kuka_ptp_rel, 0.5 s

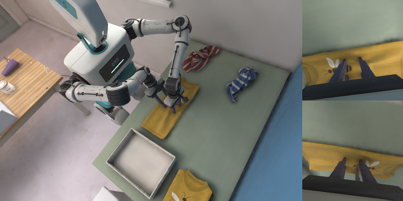R joints 106 -12 -119 111 -112 72 -49, 374 66 22, 50 -2 -87, 3 100 0, 51. L joints 100 20 -115 97 97 -68 -108, 441 63 18, 0 0 -100, -3 -100 0, 48. Torso joints 300. Base. Camera 770 -321 1004, -43 30 -85, 80 57 -20

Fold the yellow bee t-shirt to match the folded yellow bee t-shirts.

R: PTP_REL {A1 -1.46, A2 0.48, A3 0.16, A4 -0.26, A5 -1.29, A6 0.92, A7 -0.37}
R: GRIP(48.2)
L: PTP_REL {A1 -0.29, A2 -0.01, A3 -0.18, A4 -0.23, A5 -0.16, A6 0.22, A7 -0.16}
SET_torso({t1 -1.7})
